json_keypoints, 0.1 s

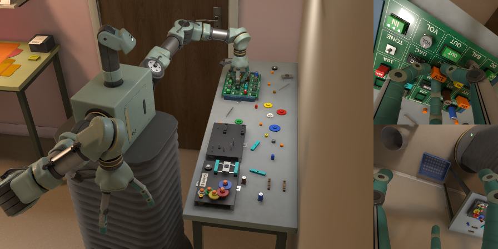R 285 -443 321, 0 0 -100, 0 100 0, 142, tips 0 -82 147, 71 41 147, -71 41 147. L 261 730 43, -2 2 -100, -94 34 3, 20, tips 0 18 147, 15 -9 147, -16 -9 147. Base. Camera 788 -1107 1164, -33 74 -59, 92 38 -4
{"right": {"points": [285.0, -442.4, 441.4, 284.8, -523.6, 321.4, 284.8, -361.5, 321.3], "thumb": [0.0, -81.9, 146.7], "index": [70.7, 40.8, 146.7], "middle": [-70.7, 40.8, 146.7]}, "left": {"points": [264.0, 728.0, 162.8, 242.9, 736.8, 43.3, 280.1, 723.3, 42.3], "thumb": [0.0, 17.7, 146.9], "index": [15.1, -8.7, 146.6], "middle": [-16.0, -9.1, 146.9]}, "base": [0.0, 0.0, 0.000]}

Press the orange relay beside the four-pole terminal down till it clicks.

{"right": {"points": [285.0, -442.5, 441.4, 284.7, -523.6, 321.4, 284.7, -361.5, 321.4], "thumb": [0.0, -81.8, 146.7]}, "left": {"points": [264.5, 727.4, 172.2, 244.0, 735.9, 52.7, 280.1, 722.9, 51.8], "thumb": [0.0, 16.7, 145.9], "index": [14.1, -8.7, 145.6], "middle": [-15.0, -8.1, 145.9]}, "base": [0.0, -0.1, 0.000]}
